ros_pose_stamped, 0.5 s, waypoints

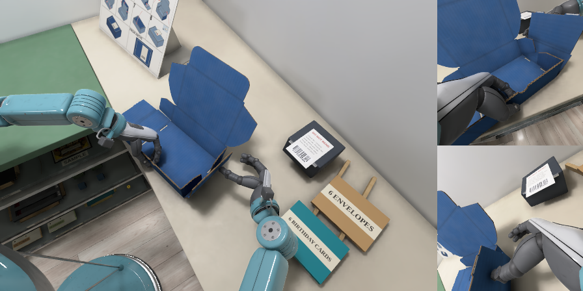R 621 -138 72, 2 98 -20, 90 -11 -43, 78, tips 16 0 124, 21 93 126, 4 93 125. L 489 66 22, -30 -34 -89, -95 21 24, 0, tips 20 -39 123, 26 -52 123, 4 -52 122. Base. Camera 371 -274 644, 40 31 -86, 64 -76 2
right_pose: {position: {x: 0.6208, y: -0.1379, z: 0.0716}, orientation: {x: -0.662, y: -0.404, z: -0.340, w: 0.531}}
right_gripper: {position: 0.0785}
right_thumb: {thumb_x: 0.0163, thumb_y: -0.0001, thumb_z: 0.1244}
right_index: {index_x: 0.0214, index_y: 0.0933, index_z: 0.1257}
right_middle: {middle_x: 0.0043, middle_y: 0.0935, middle_z: 0.1253}
left_pose: {position: {x: 0.4885, y: 0.0658, z: 0.0219}, orientation: {x: 0.627, y: -0.744, z: 0.034, w: 0.230}}
left_gripper: {position: 0.0000}
left_thumb: {thumb_x: 0.0199, thumb_y: -0.0392, thumb_z: 0.1228}
left_index: {index_x: 0.0261, index_y: -0.0520, index_z: 0.1229}
left_middle: {middle_x: 0.0044, middle_y: -0.0517, middle_z: 0.1219}
base: {forward: 0.0000, left: 0.0000, turn_left: 0.000}

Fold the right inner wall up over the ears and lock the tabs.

right_pose: {position: {x: 0.5900, y: -0.0821, z: 0.0745}, orientation: {x: -0.663, y: -0.404, z: -0.339, w: 0.531}}
right_gripper: {position: 0.0778}
right_thumb: {thumb_x: 0.0179, thumb_y: 0.0007, thumb_z: 0.1244}
right_index: {index_x: 0.0216, index_y: 0.0918, index_z: 0.1250}
right_middle: {middle_x: 0.0042, middle_y: 0.0937, middle_z: 0.1253}
left_pose: {position: {x: 0.4847, y: 0.0661, z: 0.0111}, orientation: {x: 0.627, y: -0.742, z: 0.025, w: 0.234}}
left_thumb: {thumb_x: 0.0202, thumb_y: -0.0671, thumb_z: 0.1095}
left_index: {index_x: 0.0202, index_y: -0.0385, index_z: 0.1160}
left_middle: {middle_x: 0.0046, middle_y: -0.0474, middle_z: 0.1197}
base: {forward: 0.0002, left: -0.0002, turn_left: 0.000}
